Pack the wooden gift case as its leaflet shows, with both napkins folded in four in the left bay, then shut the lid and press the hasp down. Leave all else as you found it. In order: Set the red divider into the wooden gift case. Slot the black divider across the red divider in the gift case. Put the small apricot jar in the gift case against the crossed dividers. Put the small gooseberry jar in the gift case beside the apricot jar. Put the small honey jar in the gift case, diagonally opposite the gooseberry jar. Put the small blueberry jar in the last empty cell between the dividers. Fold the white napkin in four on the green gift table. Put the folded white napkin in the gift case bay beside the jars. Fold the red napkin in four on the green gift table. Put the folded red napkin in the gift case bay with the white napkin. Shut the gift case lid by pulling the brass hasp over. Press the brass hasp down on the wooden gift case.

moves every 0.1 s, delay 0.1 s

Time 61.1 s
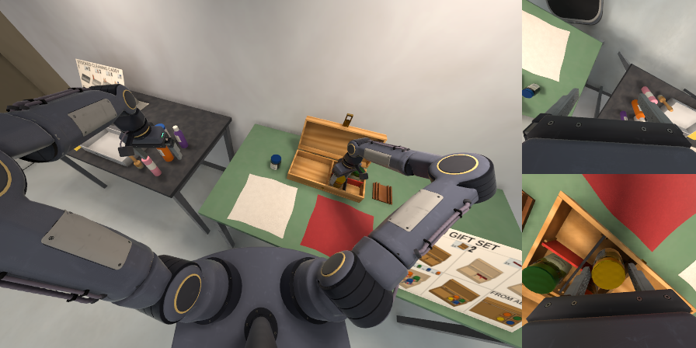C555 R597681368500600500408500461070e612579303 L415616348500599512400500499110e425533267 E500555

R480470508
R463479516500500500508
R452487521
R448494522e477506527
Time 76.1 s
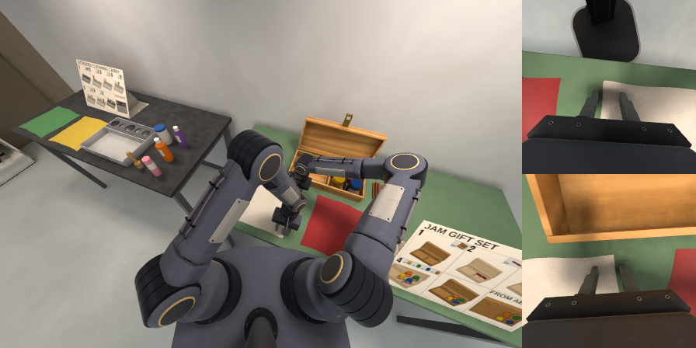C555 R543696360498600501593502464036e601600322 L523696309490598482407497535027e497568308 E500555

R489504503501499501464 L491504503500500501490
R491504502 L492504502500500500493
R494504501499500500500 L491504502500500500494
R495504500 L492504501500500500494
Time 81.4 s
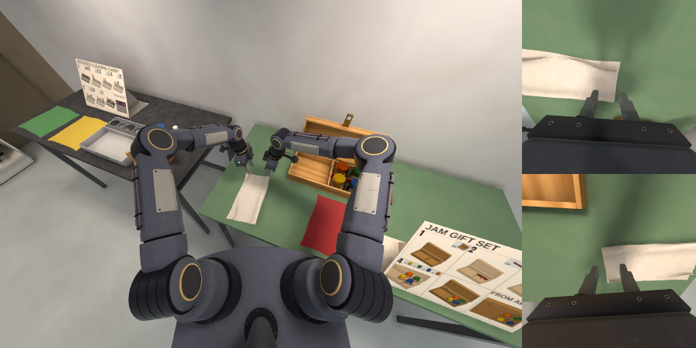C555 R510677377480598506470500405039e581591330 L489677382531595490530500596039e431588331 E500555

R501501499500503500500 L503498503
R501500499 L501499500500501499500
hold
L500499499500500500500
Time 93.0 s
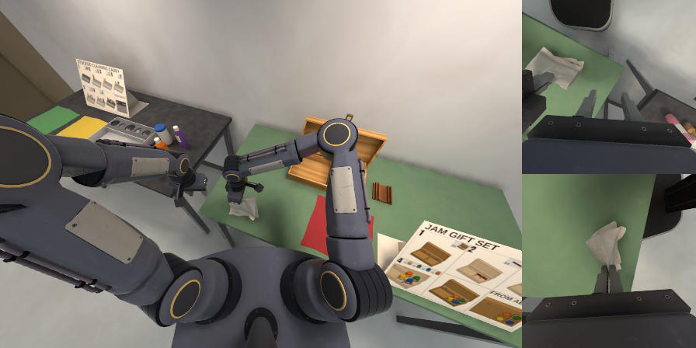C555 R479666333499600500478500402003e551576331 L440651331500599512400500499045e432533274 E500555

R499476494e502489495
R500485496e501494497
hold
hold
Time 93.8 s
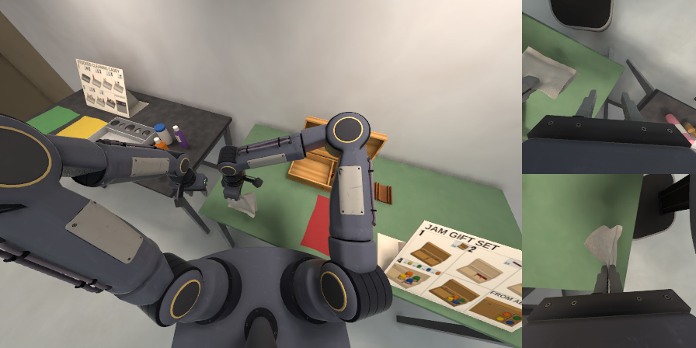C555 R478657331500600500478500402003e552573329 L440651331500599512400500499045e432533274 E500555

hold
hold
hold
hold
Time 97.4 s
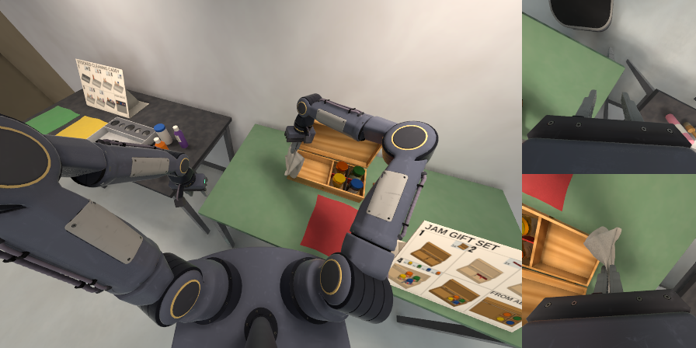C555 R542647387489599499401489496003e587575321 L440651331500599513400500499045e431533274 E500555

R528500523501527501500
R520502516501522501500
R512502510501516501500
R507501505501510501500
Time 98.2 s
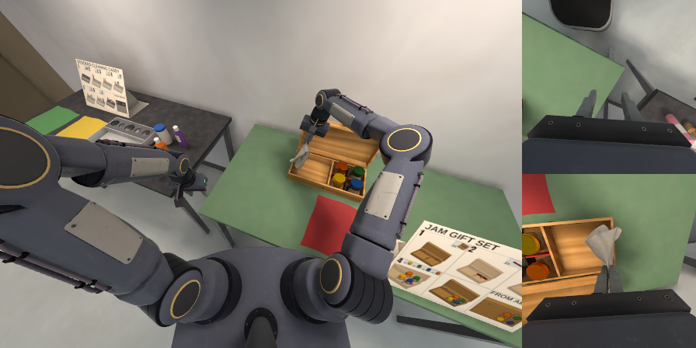C555 R554648398488599505408486537003e587577322 L440651331500599512400500499045e431533274 E500555

hold
hold
hold
hold
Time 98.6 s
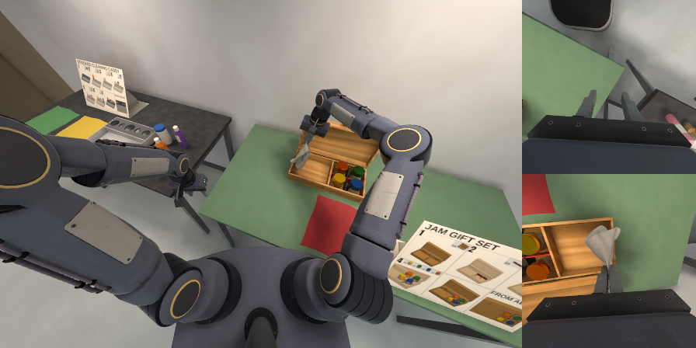C555 R554648398487599505408486537003e587577322 L440651331500599512400500499045e431533274 E500555

R500512498501500503500
R500526497503500506500
R503533496504500508500
R506532495504500508500
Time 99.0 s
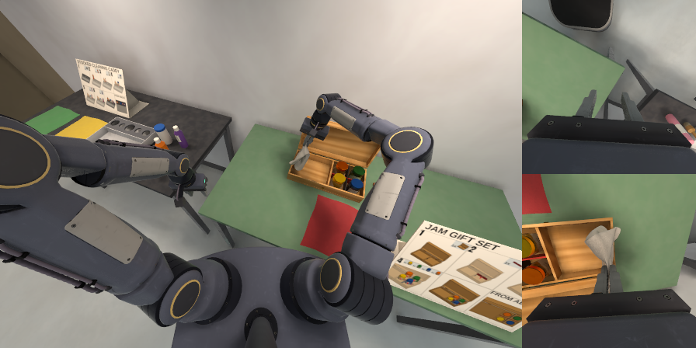C555 R554655397482598508409481537003e592580321 L440651331500599512400500499045e431533274 E500555

R511530494503500508500e524521493
R515528492502500507500
R520528491
R520527491
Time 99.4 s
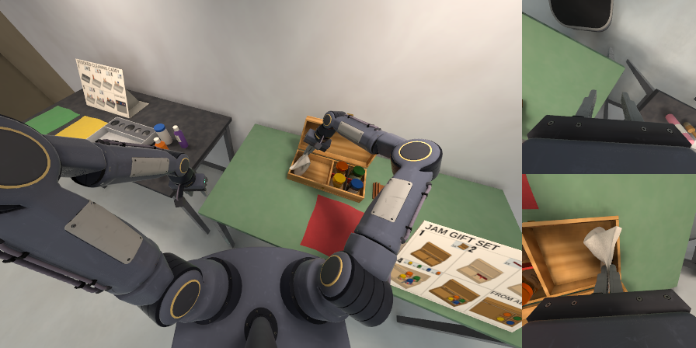C555 R559668395472595511412470536003e601587318 L440651331500599512400500499045e431533274 E500555

R521527490500500499500
R521527490500500498500
R521527490499500496500
R521528490497500493500
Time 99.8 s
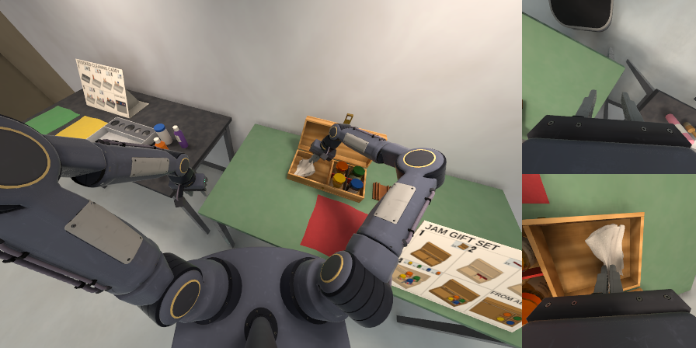C555 R568679392474596511411471536003e605592316 L440651331500599512400500499045e431533274 E500555

R520526491496500490500
R516522493496500489512
R511516494496500490500
R507510496497501492513e492505508
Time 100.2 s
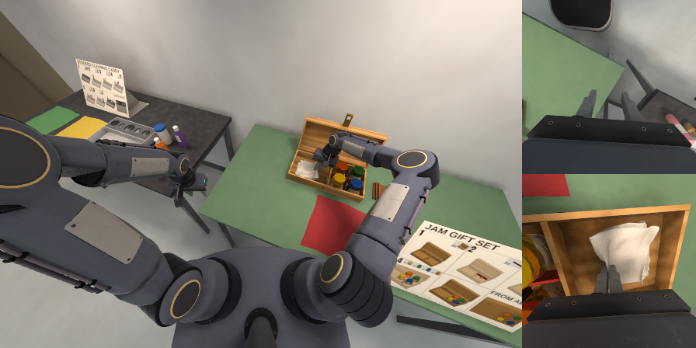C555 R575690388487599505408485537003e602594320 L440651331500599512400500499045e431533274 E500555

R503503498497500493500
R503500498497500493500
R502497498498500494500
R504497497499500495500
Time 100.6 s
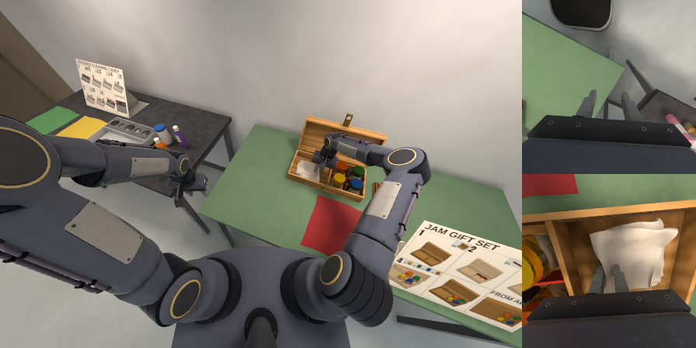C555 R577692388497600501407497538016e598594322 L440651331500599512400500499045e431533274 E500555

R508497495499500497500
R511498494
R512496494
R510493495
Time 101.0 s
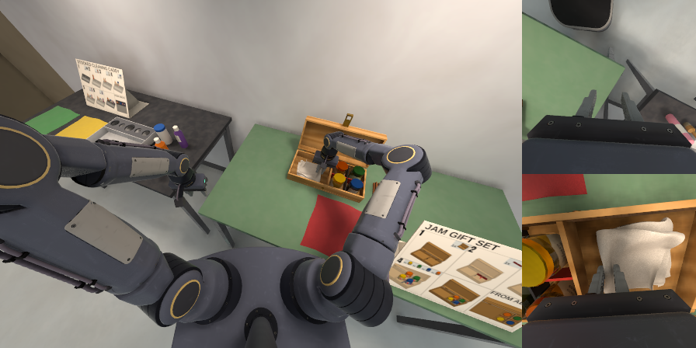C555 R581691386500600500407500538016e599592321 L440651331500599512400500499045e431533274 E500555

R506485497
R502478498
R498470499
R497465499500499500529
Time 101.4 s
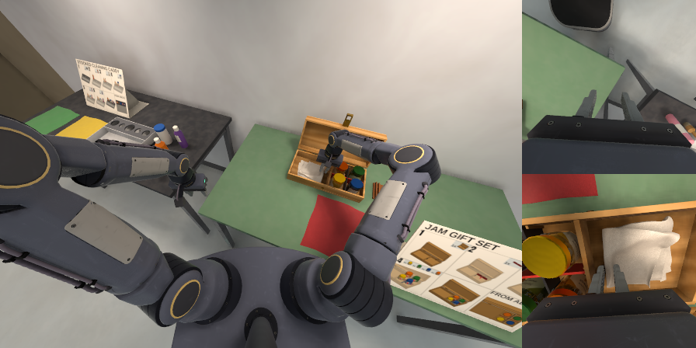C555 R583684385500600500407500538016e600586318 L440651331500599512400500499045e431533274 E500555

R495462495501497500500e501479490
R494459490502494499500e503474485
R491456483502493499500e503469480
R488455479502492499500
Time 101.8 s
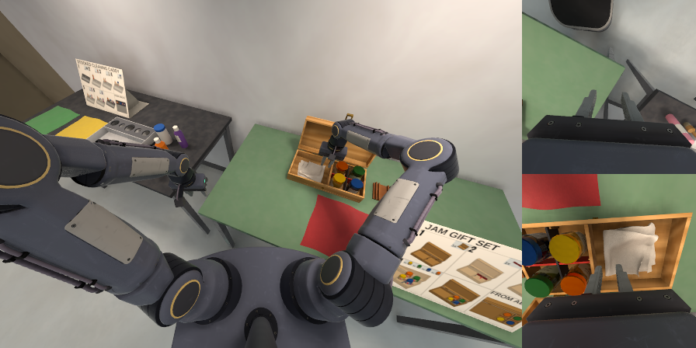C555 R581668383501600502405500533039e601575312 L440651331500599512400500499045e431533274 E500555

R491470484
R496489494500498500500
hold
hold
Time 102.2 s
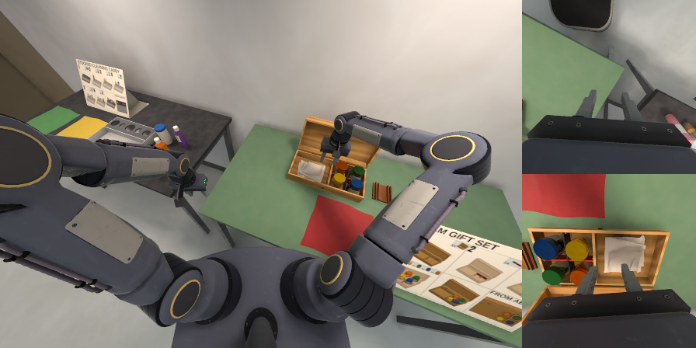C555 R578658378501600504404500527045e601569308 L440651331500599512400500499045e431533274 E500555

hold
hold
R493481487501496500500
R485464475502493499500
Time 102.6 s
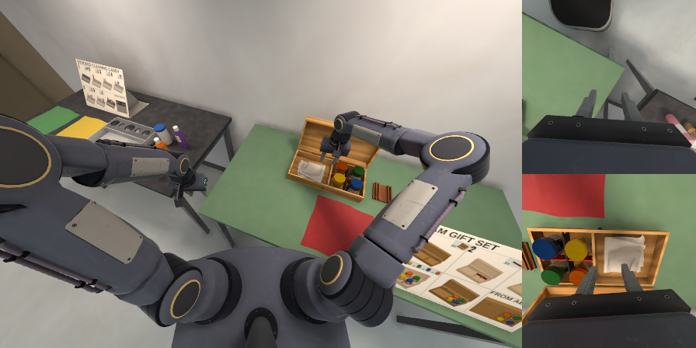C555 R578658378501600503404500526045e601567306 L440651331500599512400500499045e431533274 E500555

R481454468503492499500
R481457467503492500500e496469467
R481458467502492500500e495472465
R480458467502492500500e492472465
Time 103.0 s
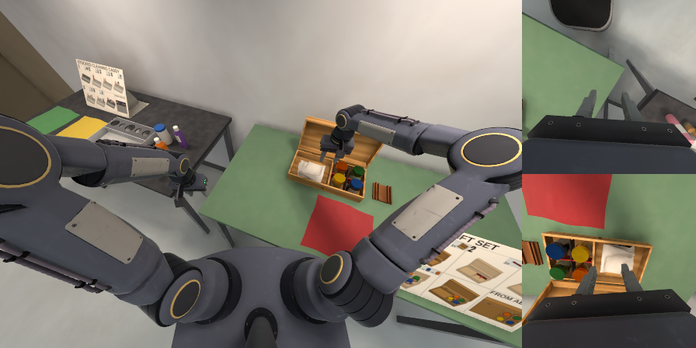C555 R571641365501600508401500515045e599553292 L440651331500599512400500499045e431533274 E500555

R480458468502492500500e490473465
R482461470502493500500e488476466
R485467474501494500500e488481470
R488471479501495500500e489485474
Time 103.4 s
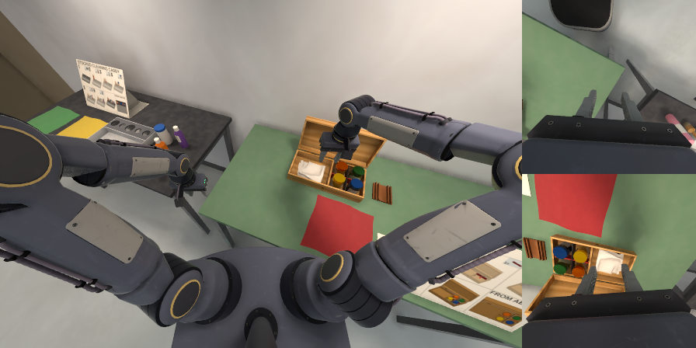C555 R563624353501599511400500504045e594543277 L440651331500599512400500499045e431533274 E500555

R491479485501496500500
R494486490500497500500
hold
R499497498
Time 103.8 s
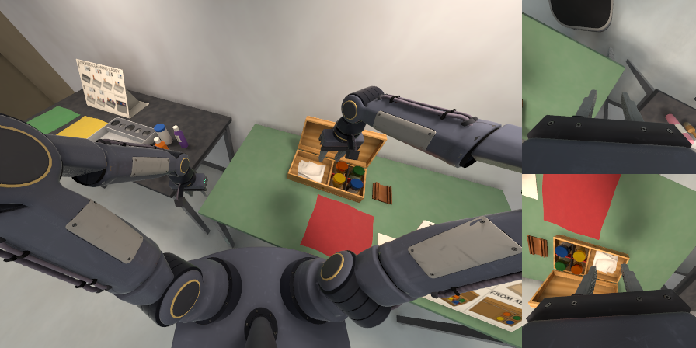C555 R560616348500599512400500499045e592540272 L440651331500599512400500499045e431533274 E500555

hold
hold
hold
B500499495
B499499485
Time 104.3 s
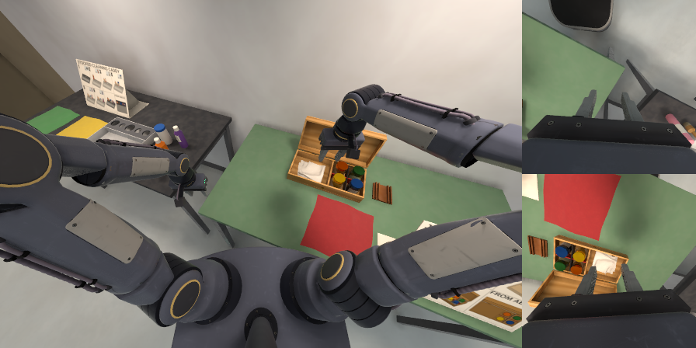C555 R560616348500599512400500499045e592540271 L440651331500599512400500499045e432533274 E500555

B498498474
B497497463
B497495454
B496495445
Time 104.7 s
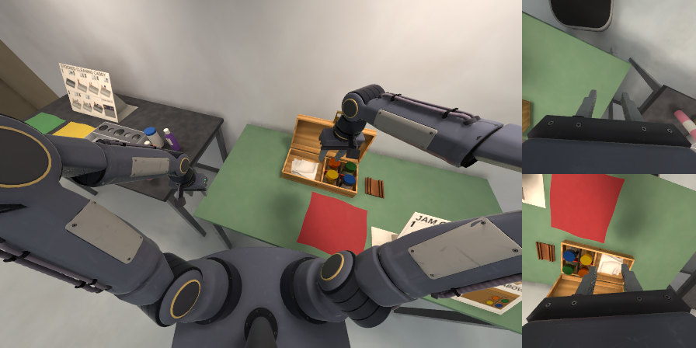C555 R560616347500599512400500499045e593540270 L440651331500599513400500499045e432533275 E500555

B495494436
B495494429
R500499498501500500500 B495493423
B494493420
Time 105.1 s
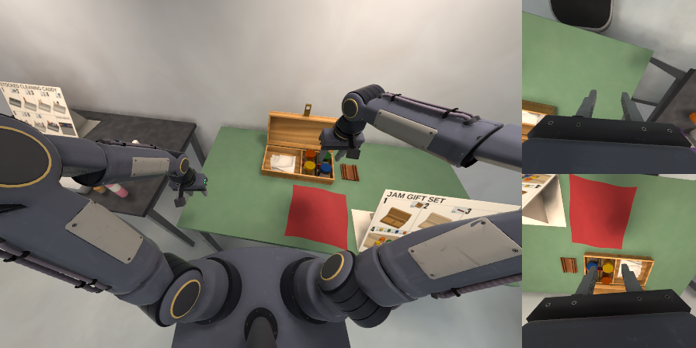C555 R560616348500599512400500499045e593540268 L440651331500599512400500499045e433533276 E500555

B494493418
B494493416
B494493418
B493493418
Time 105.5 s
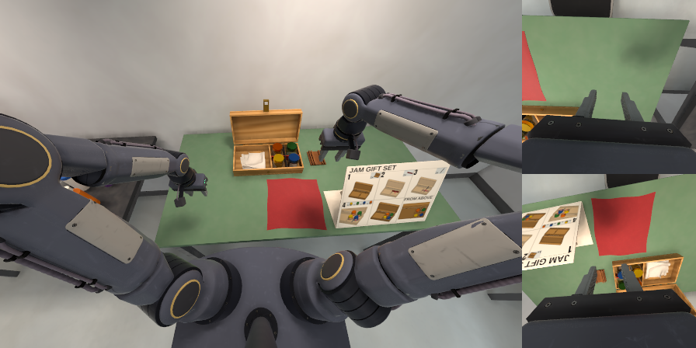C555 R560616347500599512400500499045e593539268 L440651331500599512400500499045e433533276 E500555

B494493423
B495493427
B495494433
B495495442
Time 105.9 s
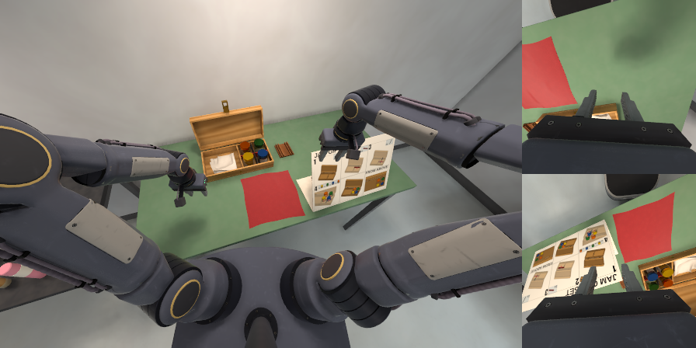C555 R560616347500599512400500499045e592539269 L440651331500599512400500499045e432533275 E500555

B496496449
B498497460
B498497469
B499498481
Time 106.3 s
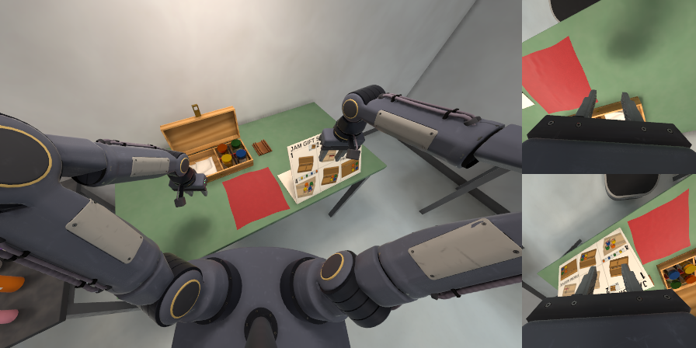C555 R560616348500599513400500499045e592540270 L440651331500599512400500499045e432533275 E500555

B499499492
hold
hold
hold
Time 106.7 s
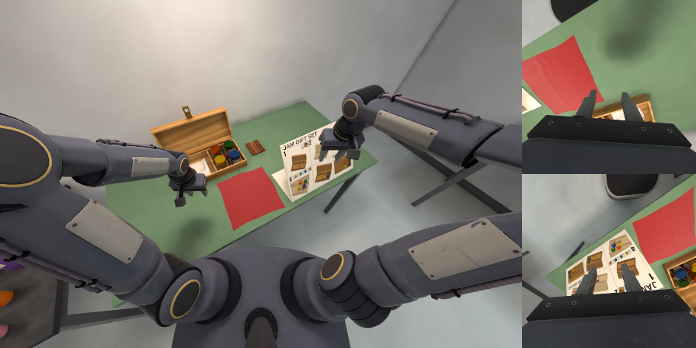C555 R560616348500599512400500499045e592539271 L440651331500599512400500499045e431533274 E500555

hold
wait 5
R493511498501498500493 L513504511499498500492
R486523498501495500500 L526509525499495500500
R481532498501494500500 L537513535498494500500
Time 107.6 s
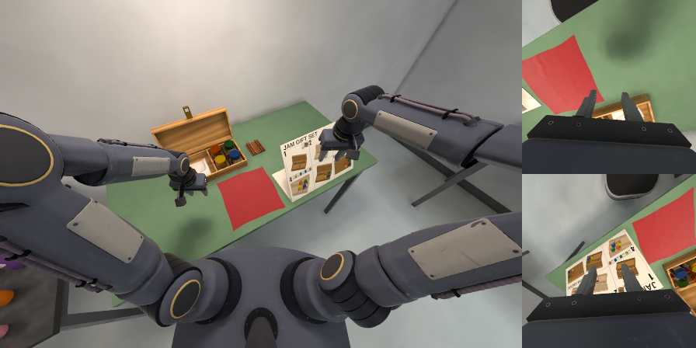C555 R558619347500599513400500497045e593540274 L443652335500599512400500497045e436534282 E500555

R480533498501494500500 L540512537498494500500
R479534497502493501500 L542512538499494500500
R478533497502493501500 L541511538499494499500
R478533496502494500500 L542511539499494499500
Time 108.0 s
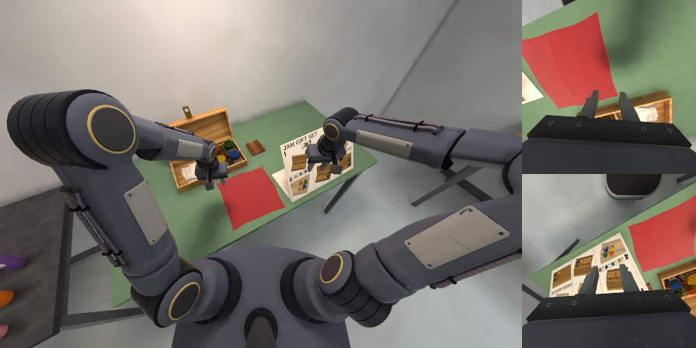C555 R549634347498599515401500487038e594544282 L460658350498600509401499488037e449540298 E500555

R478533497502494500500e502515528 L541511539499493499500
R478533497501494501500 L541512539499493499500
R478533497501493501500 L541512538498494499500
R478534497502493500500 L542513538498494500500
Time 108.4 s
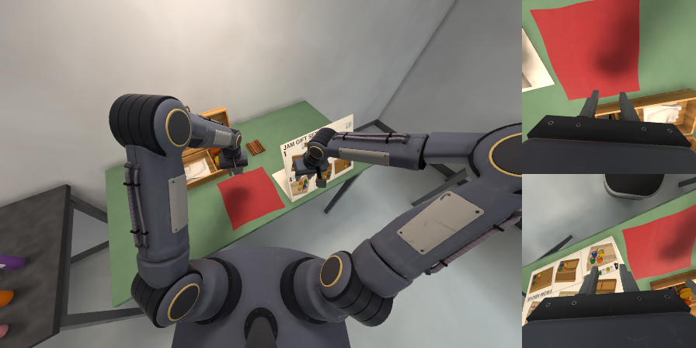C555 R540648346497599516402500479038e593550294 L477663367499600506402500478037e462551311 E500555

R478536497502493500500 L541514539499493500500
R479537497502493501500 L540516537499493499500
R480537497502492501500e491523533 L537518535499492498500
R482535497501492501500 L532519530498492499500
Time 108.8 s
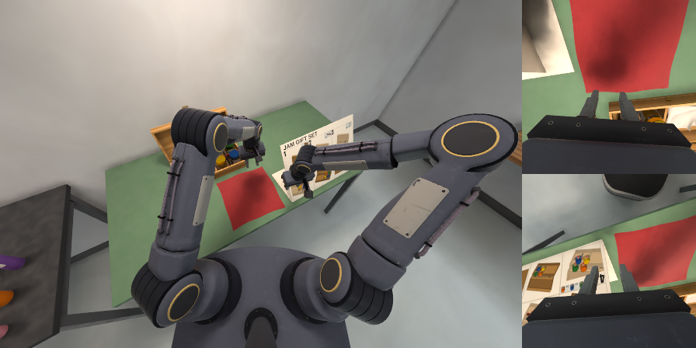C555 R532663345494598518405500469038e589558307 L494669383499600502405499469037e473568321 E500555

R485532498501493501500 L526518524499493499500
R490524498502494501500 L517515516499495499500
R494516498502496500500 L509510509500496499500
R497508498501498500500 L504505504
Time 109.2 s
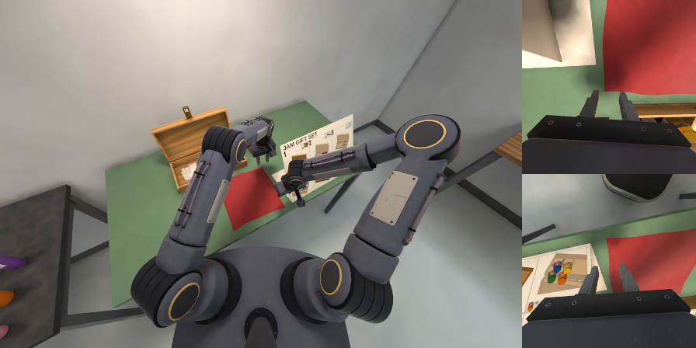C555 R526676344491598519409500459038e585565315 L503677392499600500408499460037e479583327 E500555

R499502499500499500500
hold
hold
hold
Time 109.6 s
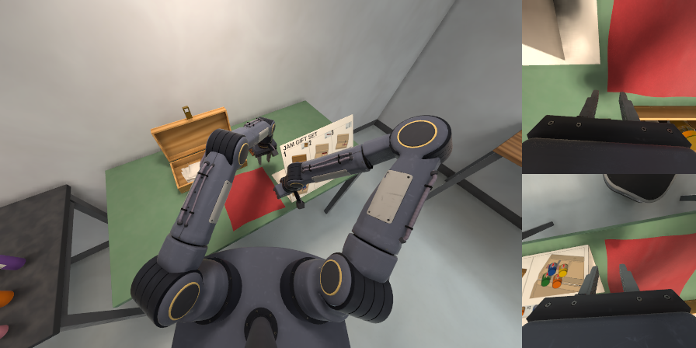C555 R526677344491598519409500458038e585566316 L504678393500600500409500459037e479583327 E500555

R498514499500500501500 L498511498
R497529498499500502500 L497523497499500501500
R497537497499500502500e498530519 L496532497499499502500
R497534496499500502500e499530517 L496531498499499502500
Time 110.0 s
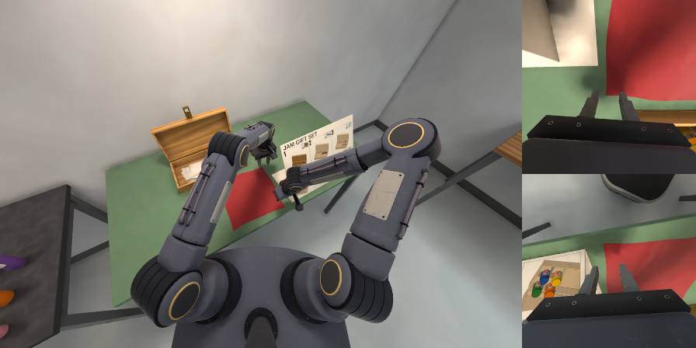C555 R525687344489598518409498458038e584573321 L503686392498600499409498458037e480588328 E500555

R498527496e499524513 L497528497
R499518498e499517509 L498521498500500501500
R500511499 L499516498
R499506499500500500487 L499512499500500500488
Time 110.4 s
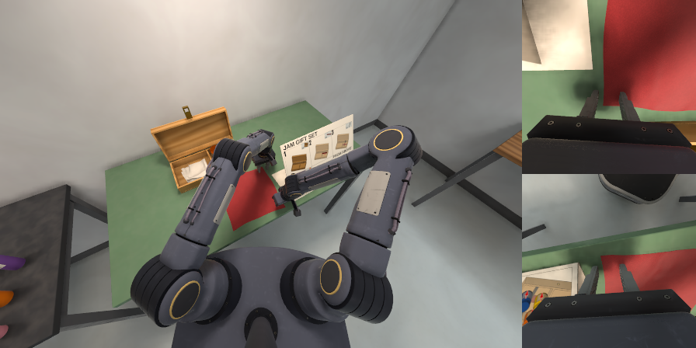C555 R525696343488598517409496458038e584581325 L503696391496600498409496458037e481596330 E500555

R496503498 L496506498
R494503497500500500474 L493505497500500500476
R491503495 L490504495
R489503494500500501461 L490504495500500500491
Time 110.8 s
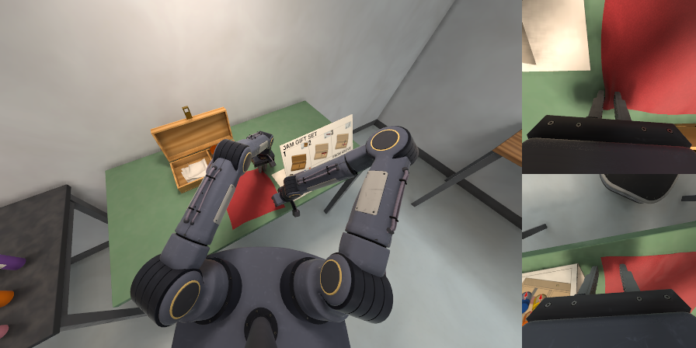C555 R524696343489598518409498459039e582581326 L501696392497600499409496458013e480595330 E500555

R489503494 L491505495500500500494
R489503494 L491505494
L493505495499500500495
R498501498 L494502496
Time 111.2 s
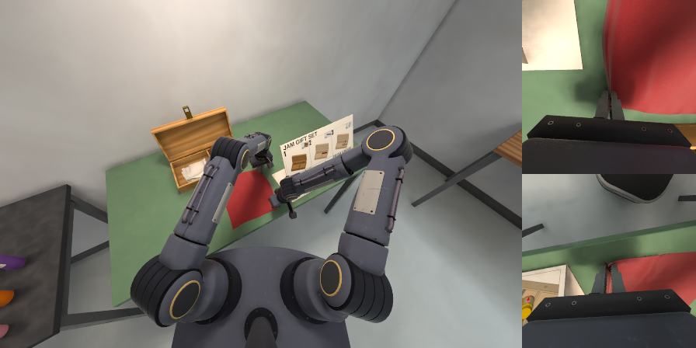C555 R521696341488598518409497458002e581582327 L499696391497600499409497458002e479593330 E500555

R495491497 L492492495
R491481495 L489481494
R492482495 L492481495
R496491496
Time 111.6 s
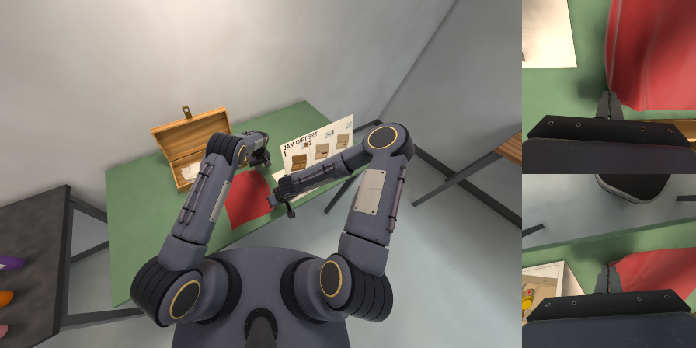C555 R518690340488598518409497458002e580577326 L496691389497600499409497458002e477586329 E500555

L499498498
hold
hold
hold
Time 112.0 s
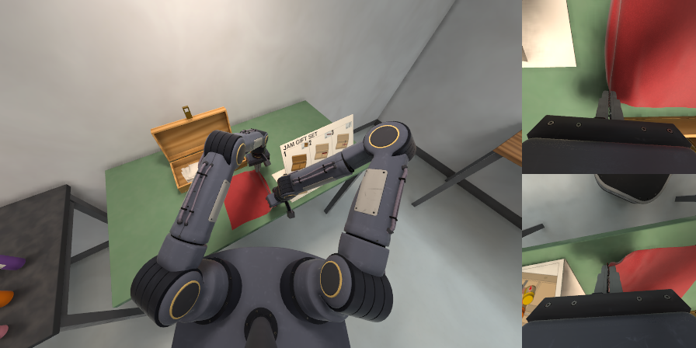C555 R518690340488598518409497458002e580577325 L496691388497600498409496458002e477586329 E500555

R491486495 L491485495
R481472491 L481472491
R473465487 L473465488
R469469485 L469469485
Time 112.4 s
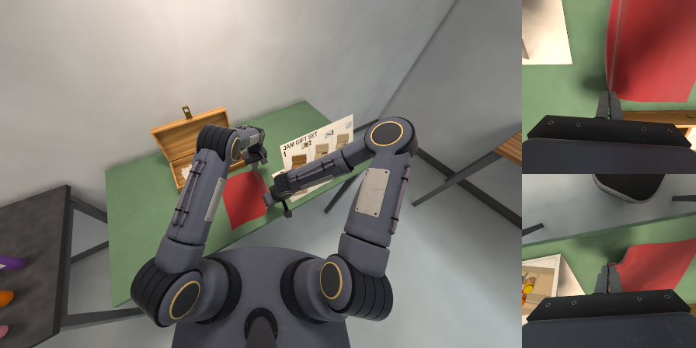C555 R512681337488598518409497458002e576571323 L489682385497600499409497458002e473576326 E500555

R465475484500500499500 L465475484500500500500
R462484482 L462483482500500499500
R462496482500499499500e466506511 L461496482
R462506482e463513513 L462506483500500499500
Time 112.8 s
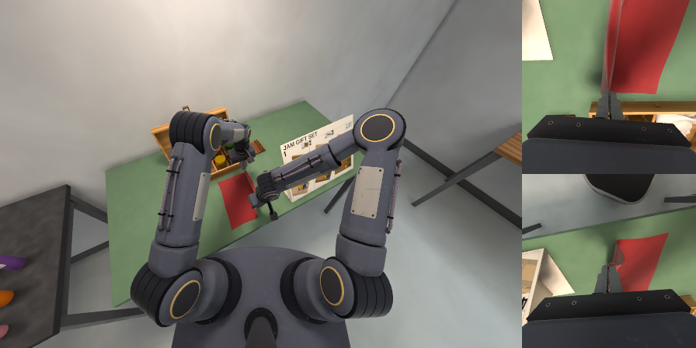C555 R497674330490598518409498458002e564568325 L475675379498600499409498458002e463564322 E500555

R464516483500500499500e458518514 L464516483
R467524484e456522513 L467524484501500499500
R472529487501500500500e459524511 L473528487
R476532488501500500511e463527510 L477532488501500500511
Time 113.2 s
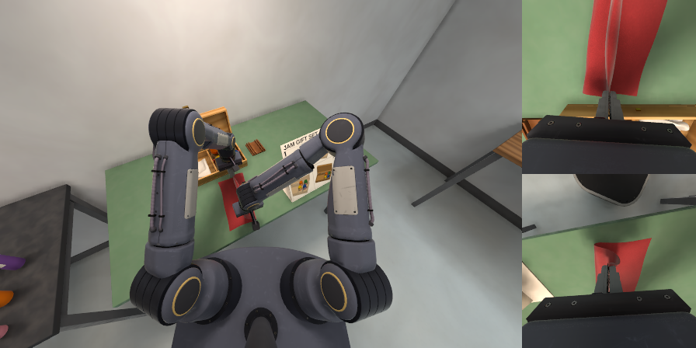C555 R483683324491598518409499458002e546576330 L461684372500600499409499458002e455565323 E500555

R482529491e471525507 L482529491
R487525493e478522505 L486525492500500500500
R492515495e487514503 L492515495
R496505497e495506501 L496505497
